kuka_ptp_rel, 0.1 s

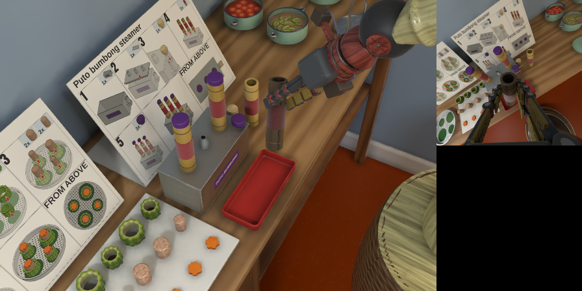R joints -5 -37 29 137 -3 15 -149, 415 28 289, 59 3 -80, -32 -91 -28, 32. Torso joints 242. Camera 52 602 964, 44 -47 -77, -78 -63 -6

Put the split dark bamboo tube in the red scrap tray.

PTP_REL {A1 1.18, A2 2.46, A3 0.46, A4 -1.51, A5 3.85, A6 1.79, A7 -1.57}
GRIP(23.7)
